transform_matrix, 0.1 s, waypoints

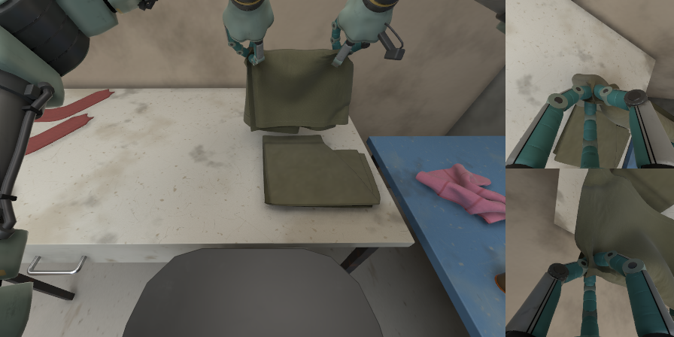R 640 -208 1066, 59 0 -80, 0 100 0, 5, tips 0 -1 146, 12 8 146, -14 8 145. L 644 8 1068, 59 0 -81, 70 -50 51, 5, tips 0 13 145, 5 -1 147, -11 -6 146. Base. Head 0 48. Camera 106 -1 1262, 67 0 -75, 0 -100 0
right matrix: -0.805 0.003 0.594 0.640 0.004 1.000 0.000 -0.208 -0.594 0.003 -0.805 1.066; gripper: 0.005; thumb: 0.000 -0.001 0.146; index: 0.012 0.008 0.146; middle: -0.014 0.008 0.145
left matrix: 0.403 0.697 0.593 0.644 0.864 -0.503 0.003 0.008 0.300 0.511 -0.805 1.068; gripper: 0.005; thumb: 0.000 0.013 0.145; index: 0.005 -0.001 0.147; middle: -0.011 -0.006 0.146
base: 0.000 0.000 0.000
head: 0.001 0.837

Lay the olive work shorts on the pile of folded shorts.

right matrix: -0.800 0.004 0.601 0.643 0.005 1.000 0.000 -0.235 -0.601 0.003 -0.800 1.068; gripper: 0.027; thumb: 0.000 0.024 0.127; index: -0.019 -0.011 0.120; middle: 0.016 -0.010 0.121
left matrix: 0.400 0.690 0.604 0.645 0.864 -0.503 0.003 -0.019 0.306 0.520 -0.797 1.069; gripper: 0.029; thumb: 0.000 -0.011 0.130; index: -0.029 0.017 0.114; middle: 0.021 0.012 0.120
base: -0.001 0.000 0.000
head: -0.009 0.837
